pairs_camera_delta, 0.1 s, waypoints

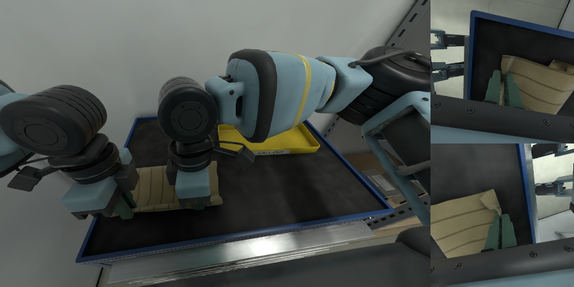R -35 125 308, 2 82 57, 10 57 -82, 2. L -183 138 301, 2 81 59, -11 -58 80, 9. Base. Camera 352, 0 -70 -72

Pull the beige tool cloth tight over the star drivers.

R: position x=+0 y=+4 z=+1 rotation rx=-0.1 ry=-0.1 rz=+0.0 grip=+2 | L: position x=-1 y=+3 z=+1 rotation rx=+0.0 ry=+0.1 rz=+0.0 grip=-1 | base forward=+0 left=+0 turn_left=+0.0
